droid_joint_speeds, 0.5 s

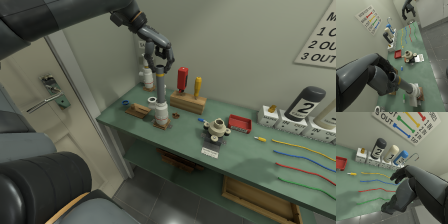R joints 94 100 -67 120 -97 89 -110, 480 -267 233, 0 0 -100, 87 -49 0, 74, tips 17 1 123, 28 92 125, 6 92 124, -13 40 67. L joints 128 101 -104 107 135 -71 -28, 507 288 291, -2 -1 -100, -55 84 0, 24, tips 16 -26 123, 25 -67 125, 6 -65 124, -14 -42 56. Torso joints 521. Base. Camera 124 41 483, 65 37 -66, 49 -87 0

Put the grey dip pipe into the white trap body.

[0.00, 0.00, 0.00, 0.00, 0.00, 0.00, 0.00, 0.23, 0.000, 0.000, 0.000, 0.000, 0.000, 0.000, 0.000, 0.000, 0.000, 0.000, 0.000, 0.000, -0.12, 0.06, -0.03, 0.14, -0.06, 0.15, -0.04, 0.91, 0.000, 0.000, 0.000, 0.000, 0.000, 0.000, 0.000, 0.000, 0.000, 0.000, 0.000, 0.000, 0.000, 0.000, 0.000, 0.000]
